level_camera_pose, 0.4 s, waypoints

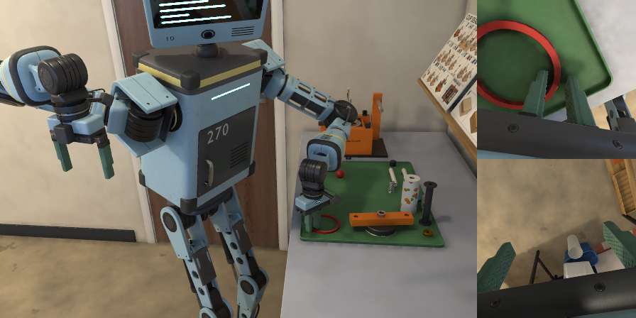R -355 393 832, 1 100 0, 91 -1 -42, 110. L 191 826 1193, -1 100 0, -82 0 -57, 23. Base. Camera 1627, -3 43 90, 100 7 0
R411598458501600500591499458110 L548707548499600500418500443023 B500500500

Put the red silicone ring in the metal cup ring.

L548707548499600500418500442000
